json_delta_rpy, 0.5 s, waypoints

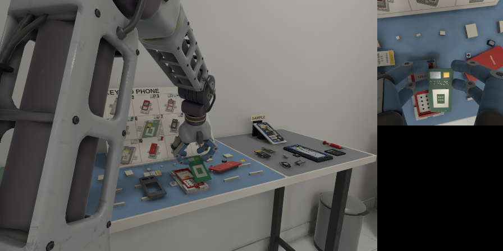R 910 81 55, 35 17 -92, 62 -78 9, 34, tips 18 -25 130, 18 25 130, -18 28 132, -18 -27 132. Base. Camera 279 -164 323, 90 37 -23, 38 -92 0

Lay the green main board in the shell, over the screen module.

{"arm": {"position": {"x": -23.9, "y": 29.9, "z": -17.2}, "rotation": {"roll": 1.0, "pitch": 0.0, "yaw": 8.4}, "thumb": {"thumb_x": 0.0, "thumb_y": 0.1, "thumb_z": 0.0}, "index": {"index_x": 0.0, "index_y": 0.2, "index_z": 0.1}, "middle": {"middle_x": 0.0, "middle_y": -13.5, "middle_z": -6.6}, "ring": {"ring_x": 0.0, "ring_y": 13.4, "ring_z": -6.2}}, "base": {"forward": 0.0, "left": -0.1, "turn_left": 0.0}}
